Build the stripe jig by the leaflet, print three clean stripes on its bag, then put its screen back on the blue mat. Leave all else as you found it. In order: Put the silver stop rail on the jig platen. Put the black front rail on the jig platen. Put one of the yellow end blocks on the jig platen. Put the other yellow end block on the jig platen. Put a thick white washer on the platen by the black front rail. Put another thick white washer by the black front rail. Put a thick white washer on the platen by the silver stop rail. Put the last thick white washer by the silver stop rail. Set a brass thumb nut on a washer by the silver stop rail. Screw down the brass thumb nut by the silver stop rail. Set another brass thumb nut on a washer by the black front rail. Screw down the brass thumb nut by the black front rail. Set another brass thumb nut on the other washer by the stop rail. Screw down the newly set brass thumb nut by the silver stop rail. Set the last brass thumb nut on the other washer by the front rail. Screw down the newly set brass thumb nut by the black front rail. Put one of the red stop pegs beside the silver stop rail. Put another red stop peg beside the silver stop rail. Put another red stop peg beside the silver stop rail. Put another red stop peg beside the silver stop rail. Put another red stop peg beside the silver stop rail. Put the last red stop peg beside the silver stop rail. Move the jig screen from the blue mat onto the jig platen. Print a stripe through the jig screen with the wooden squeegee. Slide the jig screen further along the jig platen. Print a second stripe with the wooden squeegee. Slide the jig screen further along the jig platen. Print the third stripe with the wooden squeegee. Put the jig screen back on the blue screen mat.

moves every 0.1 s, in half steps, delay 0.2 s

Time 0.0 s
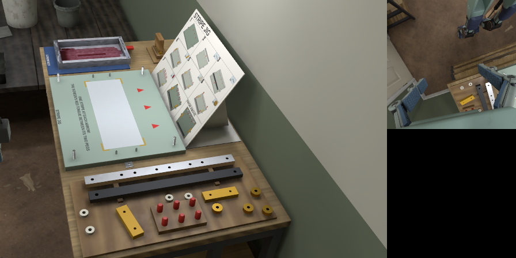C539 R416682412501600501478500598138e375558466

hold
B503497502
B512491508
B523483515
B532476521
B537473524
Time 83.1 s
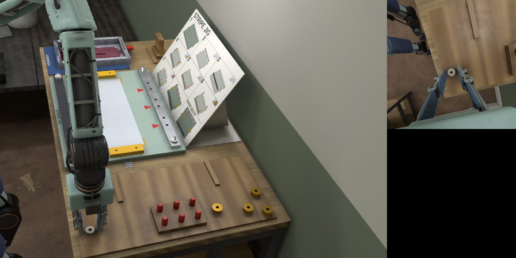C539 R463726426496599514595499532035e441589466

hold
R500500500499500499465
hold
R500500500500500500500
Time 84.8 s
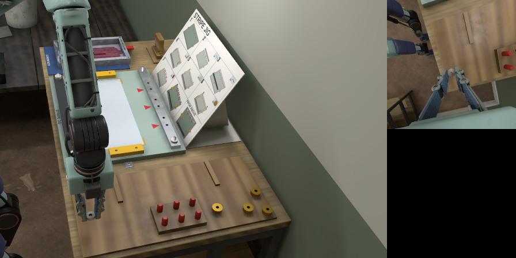C539 R463714429497599514595498532020e436581472

R509498612
R510500620
R510500622
R512500621e472494568
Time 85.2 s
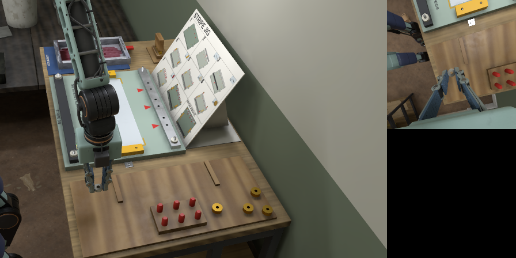C539 R464710450497599514595499532020e430575484

R510500622
R510500622
R510498620
R510500622
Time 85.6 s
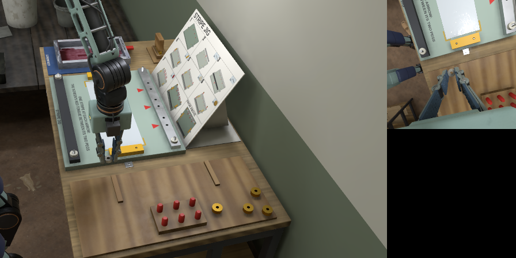C539 R466710477496599514595499532020e423574499

R512500621
R512500618
R512500621
R510500622
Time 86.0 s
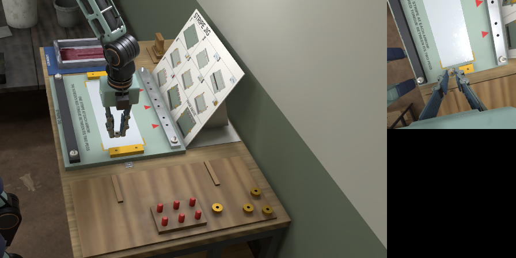C539 R469710503496599514595500532020e417575511

R510500622e474524558
R512500621
R512500621
R510500620
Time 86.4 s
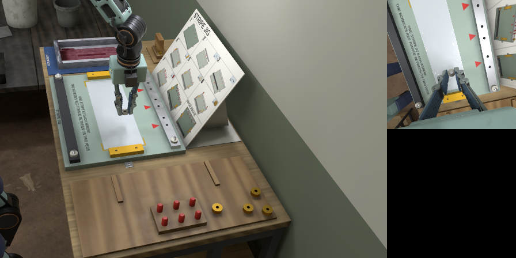C539 R471710530495599514595500532020e412579523

R510500620
R510500620
R510500620
R510500620501500499500
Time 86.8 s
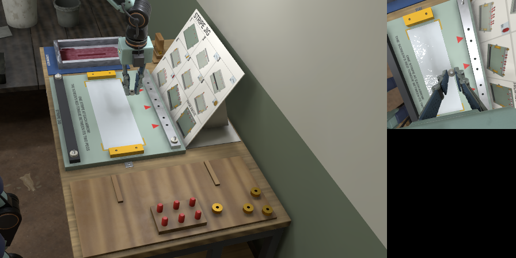C539 R473710557495599514595500532020e409587534

R512500618
R512500621
R510500607
R509502591
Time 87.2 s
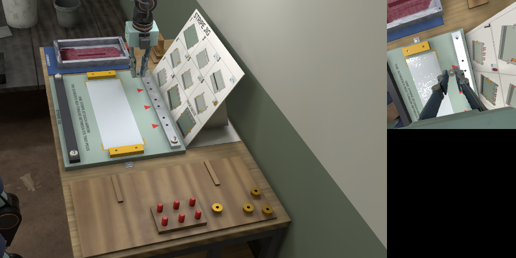C539 R475710583495599513595501532020e409598543

R508510566
R506520543
R503522521
R502520509
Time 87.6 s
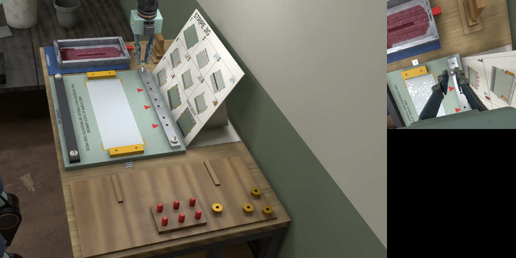C539 R476711603495599513595501533020e412612548

hold
R501502499
hold
R500500500
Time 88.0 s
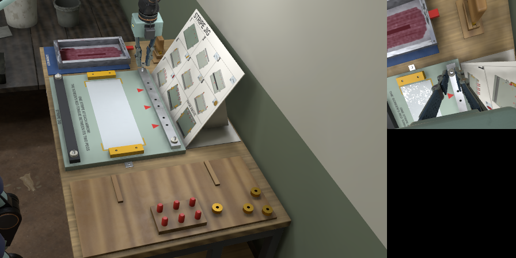C539 R477715606495599514595500532020e413616548

hold
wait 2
R500502500
R500504503
R500506506
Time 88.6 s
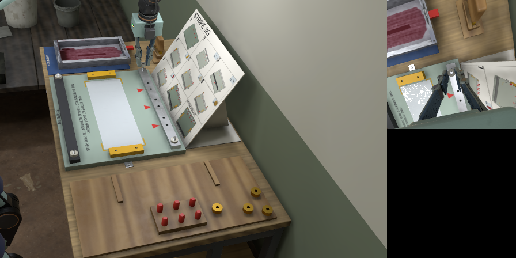C539 R477715606495599514595500533020e413616548

R500508503
R500510500
R500508500
R500506500
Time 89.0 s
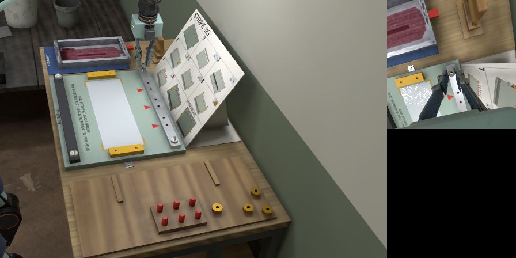C539 R477716607495599514595500533020e413617548

R500504500
R500506500
R500508500e496508504
R500510500
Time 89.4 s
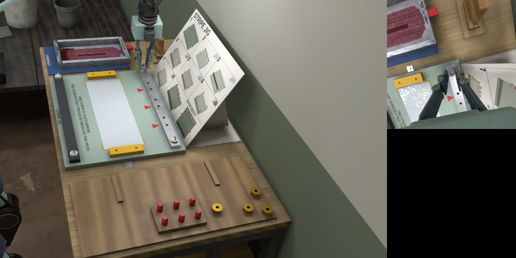C539 R477717607495599514595500532020e414618548

R499510501
R500510500
R500512500
R500510500
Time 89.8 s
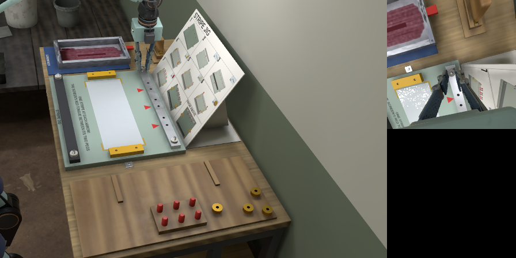C539 R477720607495599514595500533020e413620549

R500506500
R500504500
hold
hold
R500504500500500500512
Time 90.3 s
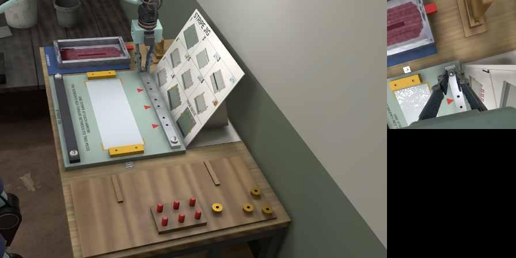C539 R477721607495599514595500533020e414621549

hold
hold
hold
R500492500
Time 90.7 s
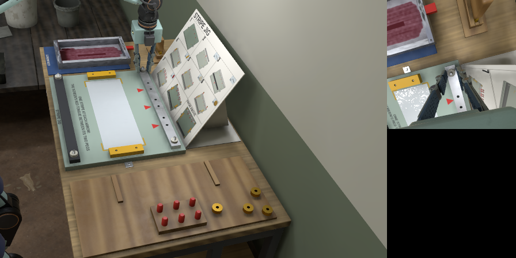C539 R477721607495599514595500533032e414621549

R500478500
R500464497
R503450492500496500500
R510452478499484499510
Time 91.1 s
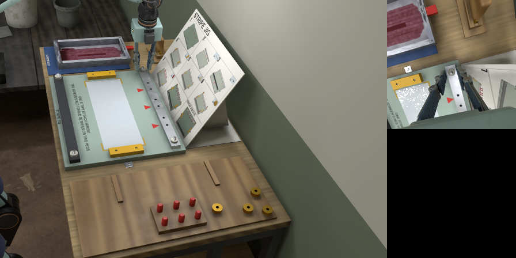C539 R477719606495599514595500533032e413620549

R518470457499470496500
R528488429499454493500
R539496406499438490500
R544498393496428490500e522462467
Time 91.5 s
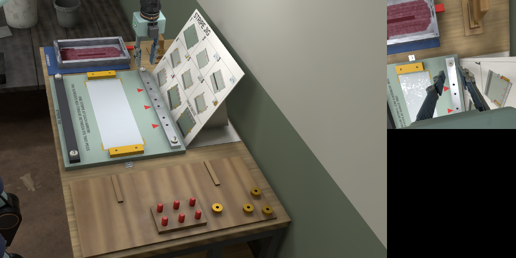C539 R479711600496599513588498548042e413612547

R546498386496424490500e526466463
R547500385496420490500
R548500382495420491500
R547498385495420491500
